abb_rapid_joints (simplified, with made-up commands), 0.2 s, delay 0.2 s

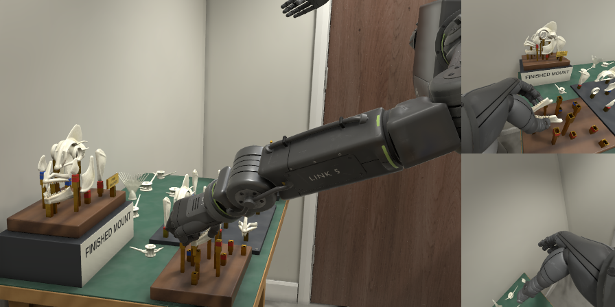R joints 43 132 -26 128 91 -37 119, 427 -403 498, 72 45 -53, 47 -88 -11, 81, tips 13 -10 103, 18 89 104, 3 90 105, -11 90 102, -24 88 86. L joints 41 78 -67 97 116 -20 7, 503 331 101, 5 -63 -77, -100 -8 1, 29, tips 12 -17 104, 20 -60 105, 5 -59 105, -8 -34 50, -18 -34 45. Torso joints 766. Base. Camera 306 1133 424, 17 -96 -22, -98 -19 3
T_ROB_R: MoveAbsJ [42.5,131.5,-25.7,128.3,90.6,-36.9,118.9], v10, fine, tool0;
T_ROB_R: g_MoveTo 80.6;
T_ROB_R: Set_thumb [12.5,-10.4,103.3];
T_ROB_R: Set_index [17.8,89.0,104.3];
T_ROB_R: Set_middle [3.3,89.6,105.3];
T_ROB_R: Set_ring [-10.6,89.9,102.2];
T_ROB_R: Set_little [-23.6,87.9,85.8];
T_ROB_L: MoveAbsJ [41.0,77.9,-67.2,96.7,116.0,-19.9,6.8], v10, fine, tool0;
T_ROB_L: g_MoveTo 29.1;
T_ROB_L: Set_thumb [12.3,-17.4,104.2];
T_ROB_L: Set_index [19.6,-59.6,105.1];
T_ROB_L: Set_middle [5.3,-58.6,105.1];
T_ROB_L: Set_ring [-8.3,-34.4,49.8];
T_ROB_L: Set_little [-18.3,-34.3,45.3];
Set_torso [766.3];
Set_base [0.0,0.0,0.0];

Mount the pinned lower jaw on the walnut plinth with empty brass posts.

T_ROB_R: MoveAbsJ [42.6,131.6,-25.7,128.3,90.6,-36.9,118.9], v10, fine, tool0;
T_ROB_L: MoveAbsJ [38.6,76.1,-66.6,94.5,118.1,-18.7,3.0], v50, fine, tool0;
T_ROB_L: g_MoveTo 14.3;
T_ROB_L: Set_thumb [14.3,-24.4,103.2];
T_ROB_L: Set_index [19.9,-56.6,104.7];
T_ROB_L: Set_middle [5.2,-56.5,104.5];
T_ROB_L: Set_ring [-8.3,-35.4,49.8];
T_ROB_L: Set_little [-18.0,-34.3,45.3];
